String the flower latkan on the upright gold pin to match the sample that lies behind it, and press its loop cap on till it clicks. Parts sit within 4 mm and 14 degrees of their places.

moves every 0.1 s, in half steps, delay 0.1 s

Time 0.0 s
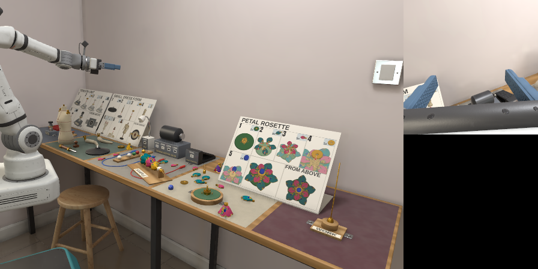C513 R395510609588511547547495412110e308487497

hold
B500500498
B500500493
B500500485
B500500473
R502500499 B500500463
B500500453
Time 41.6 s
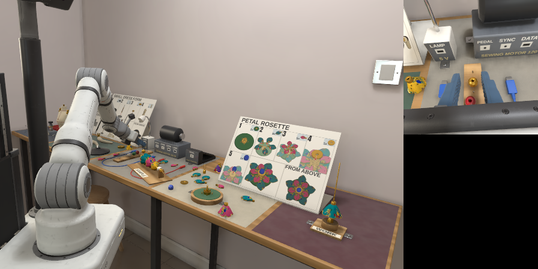C513 R424607615548559565581500441033e406521500

R504512505
R511524509
R513534512
R513536512
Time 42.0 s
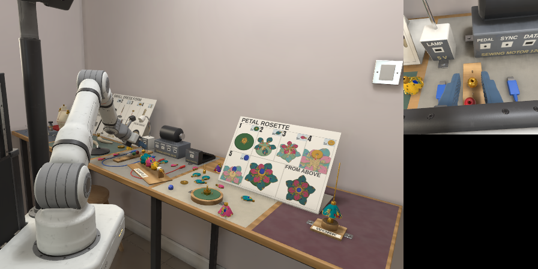C513 R425611616548559565581500441033e406523502

R508532509
R504522505
R501510502
hold
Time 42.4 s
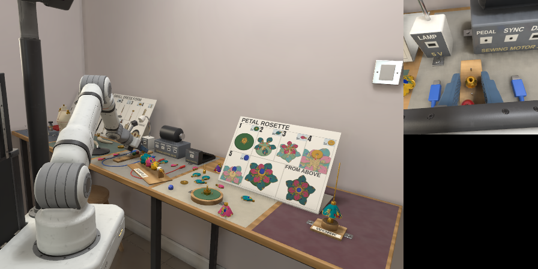C513 R427617618548559565581500441033e407527505

hold
R500500500500500500482
hold
hold
hold
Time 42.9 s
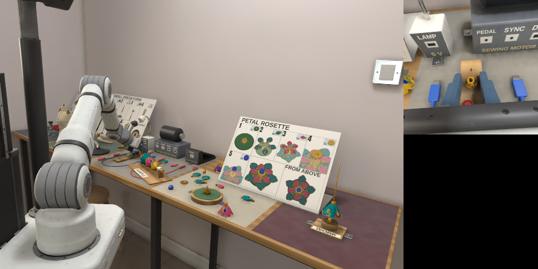C513 R427617618548559565581500441024e407528505

hold
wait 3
R502480499
R503458497
R514432485500504500500
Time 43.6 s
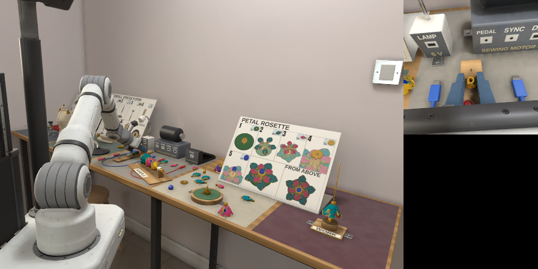C513 R427616618548559565581500441019e407527505

R529422472500508500500
R548422455500512500500
R562432440500514500500
R571440432500518500500
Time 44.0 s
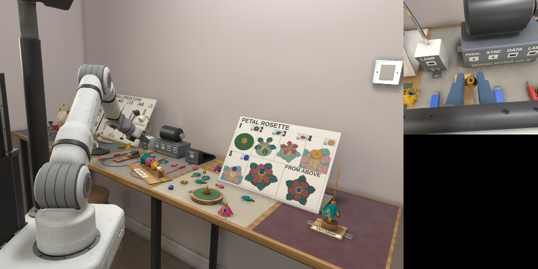C513 R432601613551559563578500437019e409517497

R574444430500518500500
R577452427500518500500
R580460424497518500500
R583470422497520500500
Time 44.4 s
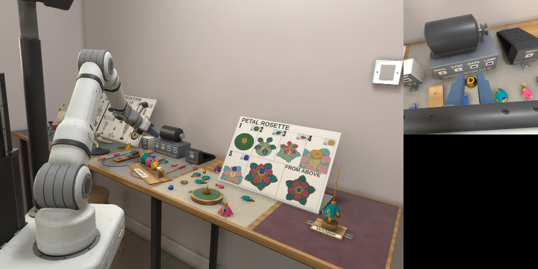C513 R448589598558558557570501429019e415505486

R583478422500520500500
R584482420500518500500
R584482420500518500500
R584482420500518500500
